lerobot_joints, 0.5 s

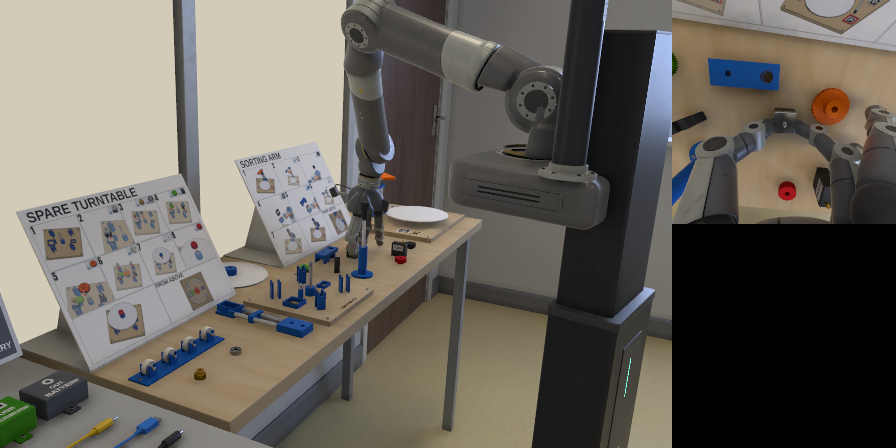R joints -13 65 -38 104 69 44 -15, 591 -146 829, 13 4 -99, 29 -96 0, 24, tips 0 -24 175, 30 110 169, 0 23 178, -30 105 172. Torso joints 884. Base. Camera -430 1189 1356, 61 -75 -27, -77 -64 3
{"j1.pos": -13.4, "j2.pos": 65.1, "j3.pos": -38.3, "j4.pos": 103.6, "j5.pos": 68.6, "j6.pos": 43.5, "j7.pos": -14.9, "grip.pos": 15, "thumb_x.pos": 0.0, "thumb_y.pos": -24.3, "thumb_z.pos": 175.1, "index_x.pos": 30.3, "index_y.pos": 110.0, "index_z.pos": 168.5, "middle_x.pos": 0.0, "middle_y.pos": 22.5, "middle_z.pos": 177.5, "ring_x.pos": -30.3, "ring_y.pos": 105.3, "ring_z.pos": 172.0, "t1.pos": 883.7, "forward.pos": 0.0, "left.pos": 0.0, "turn_left.pos": 0.0}

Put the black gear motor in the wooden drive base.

{"j1.pos": -13.7, "j2.pos": 64.2, "j3.pos": -38.8, "j4.pos": 104.1, "j5.pos": 67.7, "j6.pos": 43.9, "j7.pos": -14.4, "grip.pos": 6, "thumb_x.pos": 0.0, "thumb_y.pos": -5.1, "thumb_z.pos": 167.2, "index_x.pos": 30.3, "index_y.pos": 99.2, "index_z.pos": 175.0, "middle_x.pos": 0.0, "middle_y.pos": -8.5, "middle_z.pos": 163.3, "ring_x.pos": -30.3, "ring_y.pos": 108.3, "ring_z.pos": 170.0, "t1.pos": 883.7, "forward.pos": 0.0, "left.pos": 0.0, "turn_left.pos": 0.0}
